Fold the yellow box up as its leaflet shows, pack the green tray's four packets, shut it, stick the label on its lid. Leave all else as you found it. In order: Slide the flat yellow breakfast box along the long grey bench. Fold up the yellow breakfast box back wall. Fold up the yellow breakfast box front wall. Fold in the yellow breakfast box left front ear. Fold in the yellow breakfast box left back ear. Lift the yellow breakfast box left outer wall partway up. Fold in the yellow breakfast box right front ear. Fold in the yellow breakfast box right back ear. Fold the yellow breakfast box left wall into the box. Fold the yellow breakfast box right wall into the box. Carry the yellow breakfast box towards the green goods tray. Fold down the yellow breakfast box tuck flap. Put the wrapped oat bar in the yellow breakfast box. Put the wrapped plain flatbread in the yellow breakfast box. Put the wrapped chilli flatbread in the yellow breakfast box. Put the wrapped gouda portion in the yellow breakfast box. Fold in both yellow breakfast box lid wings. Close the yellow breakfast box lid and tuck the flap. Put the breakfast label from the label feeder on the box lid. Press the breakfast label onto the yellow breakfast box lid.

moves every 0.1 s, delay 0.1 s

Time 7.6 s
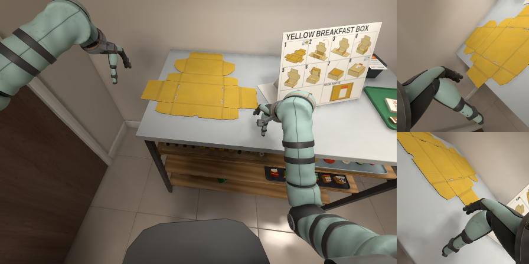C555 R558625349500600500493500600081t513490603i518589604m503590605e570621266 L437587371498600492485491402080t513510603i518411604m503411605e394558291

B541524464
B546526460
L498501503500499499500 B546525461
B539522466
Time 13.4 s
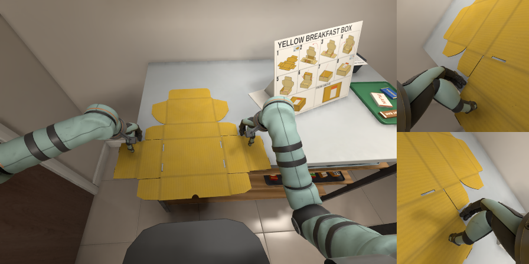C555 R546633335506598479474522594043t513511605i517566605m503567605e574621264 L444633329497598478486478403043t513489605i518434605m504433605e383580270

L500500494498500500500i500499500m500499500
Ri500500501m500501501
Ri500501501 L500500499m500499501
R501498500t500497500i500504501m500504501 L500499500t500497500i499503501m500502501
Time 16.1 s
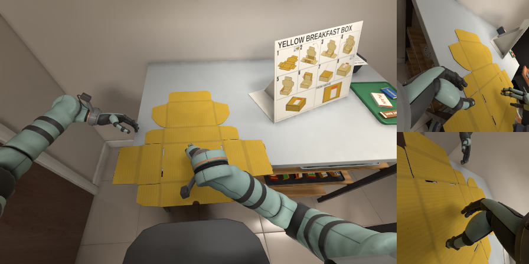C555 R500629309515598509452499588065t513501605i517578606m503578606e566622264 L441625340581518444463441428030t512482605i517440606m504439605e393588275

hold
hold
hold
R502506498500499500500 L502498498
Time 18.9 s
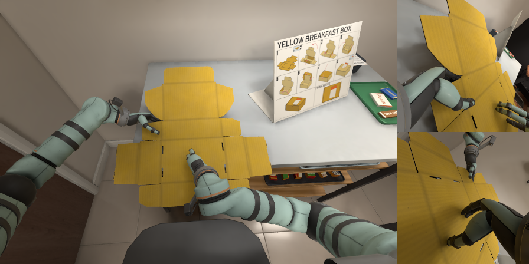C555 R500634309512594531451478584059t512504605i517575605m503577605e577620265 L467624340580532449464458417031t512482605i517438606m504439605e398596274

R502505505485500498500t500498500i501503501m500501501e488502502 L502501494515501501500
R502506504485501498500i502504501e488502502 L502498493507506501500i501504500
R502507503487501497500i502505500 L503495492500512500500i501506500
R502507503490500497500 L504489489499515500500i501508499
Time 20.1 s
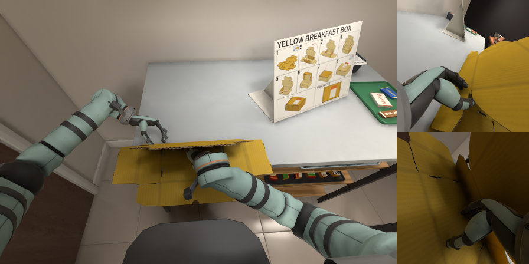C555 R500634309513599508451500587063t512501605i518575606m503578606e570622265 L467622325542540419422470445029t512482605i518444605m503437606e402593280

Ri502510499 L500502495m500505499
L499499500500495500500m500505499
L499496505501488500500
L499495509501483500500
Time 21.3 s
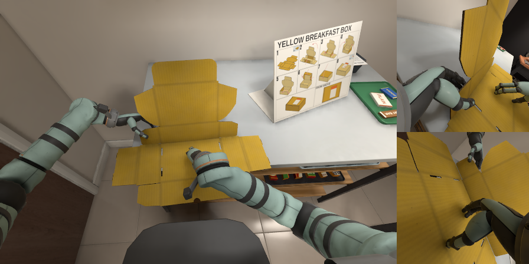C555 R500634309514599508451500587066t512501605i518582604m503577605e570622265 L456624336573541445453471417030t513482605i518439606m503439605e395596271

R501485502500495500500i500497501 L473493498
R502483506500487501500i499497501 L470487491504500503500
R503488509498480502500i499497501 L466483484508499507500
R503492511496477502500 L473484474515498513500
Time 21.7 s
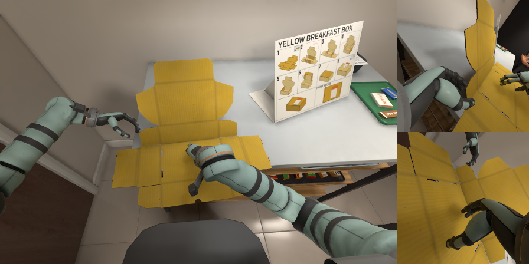C555 R501629311512599509439500579065t512501605i518579605m503578606e572620267 L441621334572545447455473415030t513482605i518439606m503439605e389592266

R503493511496476502500 L484486466521498518500
R503493512496476503500 L492488462523499520500e475489449
R503494512496477503500 L496490463523499519500
R502495510497482503500 L499492470518499514500
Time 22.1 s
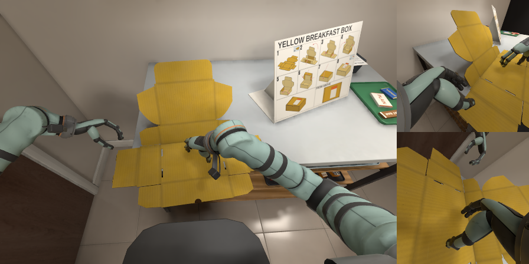C555 R502627317506600506413502549064t512501605i517578606m503578606e583610279 L433617319554579473464493407030t513482605i518439606m503439605e374585242

R501496507498487502500 L500494479512500510500
R501497504499493501500 L501497490506500505500
L501498497
R501499499
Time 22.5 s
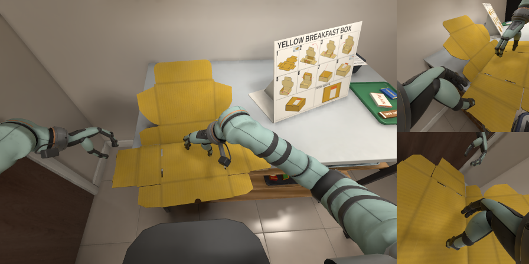C555 R501626320503600504407501538064t512501605i517578606m503578606e584608282 L433616314546587483465500406030t513482605i518439606m503439605e372583234

hold
hold
hold
R501499498 L502499499
hold
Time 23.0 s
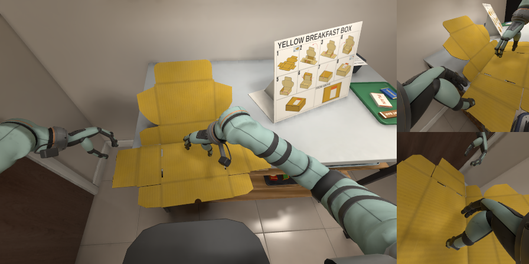C555 R502626319503600504408501538064t512501605i517578606m503578606e584608282 L433616314547587482465500406030t513482605i518439606m503439605e372583234

hold
hold
B496500500
B484500500
B468500500
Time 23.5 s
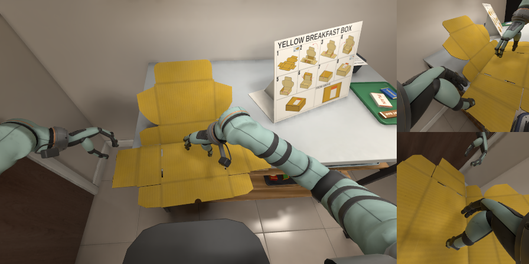C555 R502626318503600504408501538064t512501605i517578606m503578606e585608279 L433616313547586482465499406030t513482605i518439606m503439605e372583231

B456500500
B451499500
B455499500
B466500500
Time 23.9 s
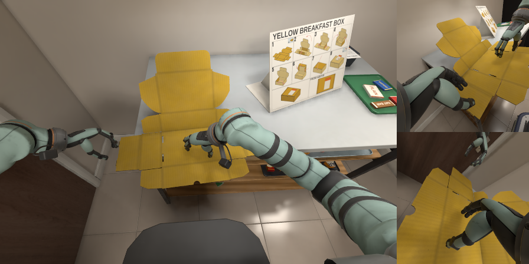C555 R502626319503600505408501538064t512501605i517578606m503578606e585608281 L433616314547587483465500407030t513482605i518439606m503439605e372583233

B482500500
hold
hold
hold
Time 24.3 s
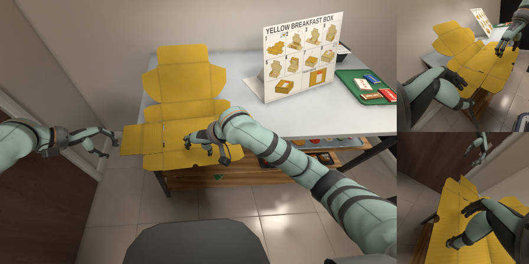C555 R502626320503600504408501538064t512501605i517578606m503578606e584608283 L433616315547587482465500406030t513482605i518439606m503439605e372584236

R501498496
hold
hold
hold
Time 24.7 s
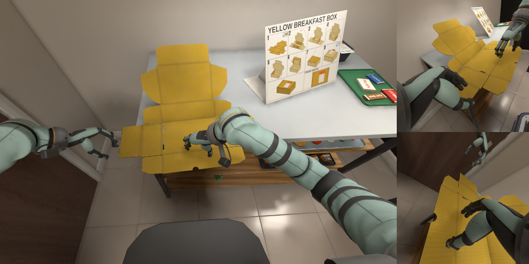C555 R501626319503600504408501538064t512501605i517578606m503578606e584608281 L433616314547587482465500406030t513482605i518439606m503439605e372583234

hold
hold
R501500506500498500500m500499500 L510499493505501501500
R500501513499495501500t500504500i500496500m500495500 L520499485511504500500t500506500i500494500m500494500
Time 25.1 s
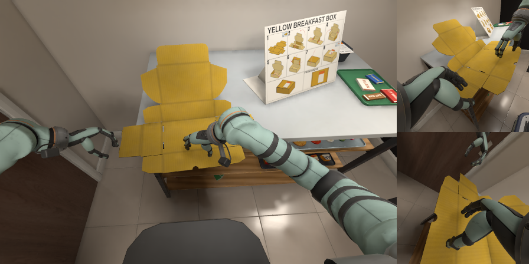C555 R501626319503600504408501538064t512501605i517578606m503578606e584608281 L433616314547586482465500406030t513482605i518439606m503439605e372583234

R500503525499491501500 L530499478515511494500t500510500i500490500m500490500
R499505537498488501500t500504500i500496500m500495500 L539501474518518488500
R499506542498487501500t500504500i500496500m500497500e483488520 L542503473521521484500
R499506541499488502500i500498500 L542503473524520482500e539548471
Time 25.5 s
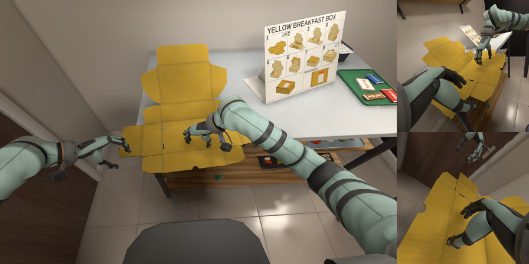C555 R501629333502600501403501523055t513505605i517574606m503572606e580603290 L448617305554584494449527419047t513490605i518430606m503430605e380598224

R499503531499490502500t501517499i500490500m500494499 L542504472528515481500
R500501518500494501500t500502500i500499500m500499500 L542506471530509482500
R501500507500497500500t501516498i500489499m500495499 L542514474528501489500
Rt500493500i500503500m500502500 L540523479524493497500
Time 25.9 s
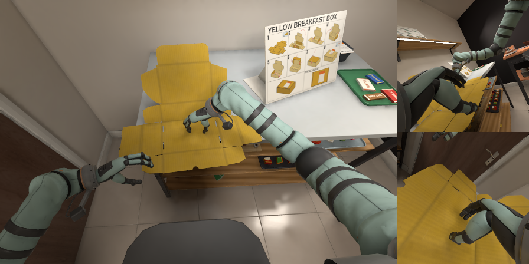C555 R500631344499600499401500511041t513515605i517567606m503568605e575600293 L464619294573567510447565446050t513492605i518430606m503429605e398613210

L533533488515489506500
L525540497506487512500e551506475
R500499500 L519543505501488512500e541505489
L515541511499490510500e520505501
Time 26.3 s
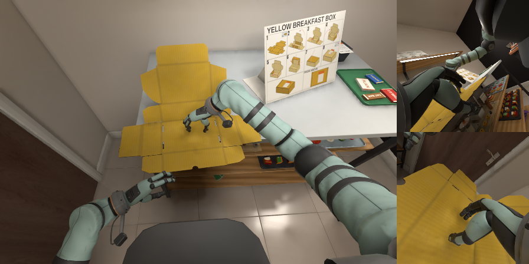C555 R500631345500600500401500510048t513509605i517569606m503570605e574599295 L478633291566566537451575456050t513492605i518430606m503429605e424620195

L510531514499489511500e505504506
L505519514499488512500e503502505
L502507508500492508500e503501503
hold
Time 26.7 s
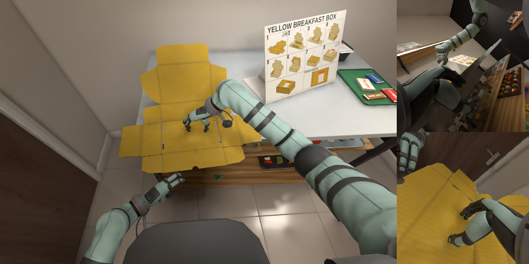C555 R500631345500600499401500510049t513508605i517570606m503570605e574599294 L483648296548575545448566446050t513492605i518430606m503429605e430621196

L500499499500500501500
hold
hold
hold
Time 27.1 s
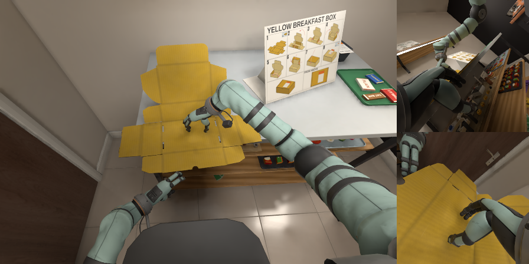C555 R500631345500600500401500510049t513508605i517570606m503570605e574599295 L483648297545577546447564445050t513492605i518430606m503429605e430621196

R500498499
R500498500 L499499499
hold
L500499499
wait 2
R497504500501497500500 L506499503500496500500e507501501
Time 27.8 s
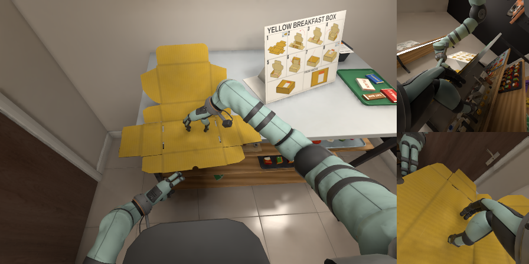C555 R500631345500600500401500510049t513508605i517570606m503570605e574599295 L482648297545577546447564445050t513492605i518430606m503429605e430621196

R495510502501494500500 L511499508499493500500e513503503
R497511502500495500500 L511498511e507504509
R500509500 L508498512e498505514
R501508499 L505498512e496505514
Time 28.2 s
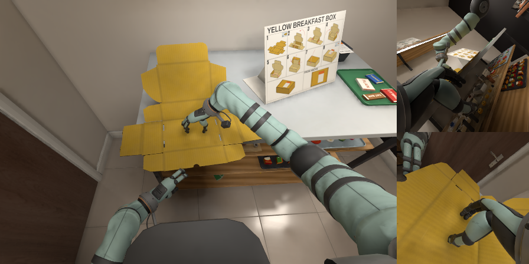C555 R498634346499600500400499504050t513508605i517570606m503570605e571600295 L486648301542577548450564441049t513492605i518430606m504430605e433623198

R501509499i501501500m500501500 L504498511e499505512
R501510499t502501500 L503490506m499495500e501502505
Ri502501500 L502482501m498494500e503500499
Rt504502501 L502478501497500502500m498493500e507500498
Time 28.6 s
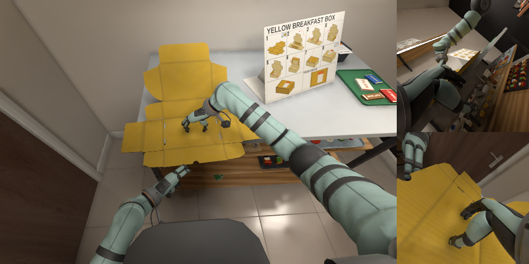C554 R499635347499600501400499504051t510507604i516570605m503570605e571600296 L488647304542576549450565442048t513492605i518430606m504433605e432624203

Ri502501500 L500475502496500503500e508502502
Rt505502501i502501500m500501501 L498474506496500503500m498493500e506503508
Ri502501500 L498474510496499503500m498493500e503505515
Rt506503500 L498475515495499503500m498493500e501507524
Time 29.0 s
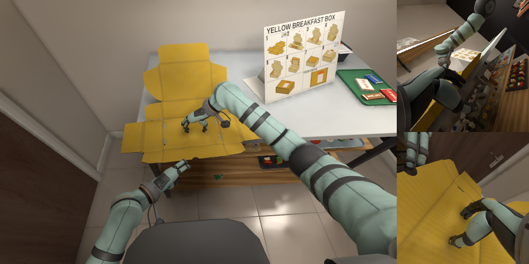C555 R498635347500600501400500504051t510507604i518571605m503570605e570600296 L488637305539580546448560440049t513492605i518430606m504432605e434624204

L497477518494500504500m499493500e498508532
Rm500502501 L497480521494500505500e494506538
Rt507503501i501500501 L496484524494500505500e490504542
Rt507504501 L496489525494500505500e486501543
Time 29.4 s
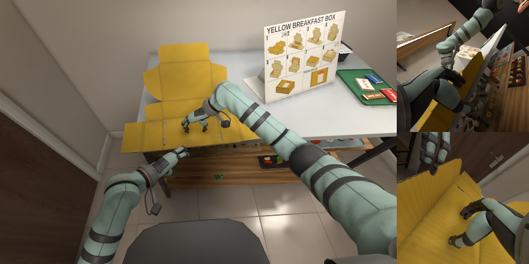C555 R498634347500600501400500504051t511507604i519571605m504570605e571600296 L487628311534586539445552435050t513492605i518430606m503429605e433627217

Ri500500501 L497493524495500504500e484499542
L497497523496500504500e483496537
Rt508504500m499502501 L497500521496499503500m500497501e489496530
L497503518497499503500e497497521
